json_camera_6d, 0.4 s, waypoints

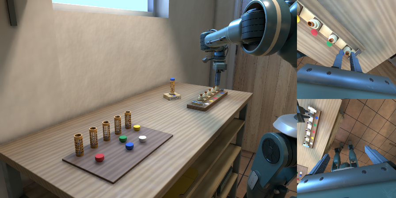R 661 -323 1112, 0 96 29, 100 -3 9, 110. L 407 -99 1373, 1 95 30, 9 -30 95, 22. Base. Camera 392, 0 -96 -29
{"right": {"position": [0.661, -0.323, 1.112], "rotation": [-0.094, -0.291, 0.952, 0.996, -0.026, 0.090], "gripper": 0.110}, "left": {"position": [0.407, -0.099, 1.373], "rotation": [-0.996, -0.020, 0.087, 0.089, -0.296, 0.951], "gripper": 0.022}, "base": [0.000, 0.000, 0.000]}

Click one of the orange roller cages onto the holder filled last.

{"right": {"position": [0.661, -0.323, 1.112], "rotation": [-0.093, -0.292, 0.952, 0.996, -0.026, 0.090], "gripper": 0.110}, "left": {"position": [0.350, -0.097, 1.314], "rotation": [-0.996, -0.019, 0.087, 0.089, -0.296, 0.951], "gripper": 0.026}, "base": [0.000, 0.000, 0.000]}
